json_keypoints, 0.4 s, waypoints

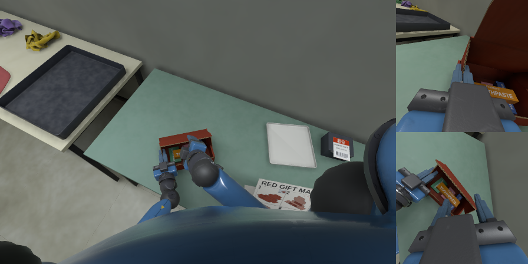R 399 -42 285, 72 10 -69, 65 -45 61, 58. L 459 76 133, 98 5 -21, 5 -100 3, 6. Base. Head -12 61. Camera 93 -14 947, 47 -10 -88, -21 -98 0
{"right": {"points": [313.2, -53.7, 368.3, 373.6, -24.0, 261.5, 424.5, -59.3, 309.2]}, "left": {"points": [341.5, 70.0, 158.0, 459.4, 62.5, 133.6, 458.0, 88.6, 132.8]}, "base": [0.0, 0.0, 0.000], "head": [-0.210, 1.066]}

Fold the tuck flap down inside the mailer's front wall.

{"right": {"points": [393.9, -10.7, 411.8, 429.0, -8.8, 290.6, 493.7, -8.6, 334.5]}, "left": {"points": [342.0, 70.0, 157.5, 459.8, 65.6, 133.0, 458.7, 85.5, 132.4]}}
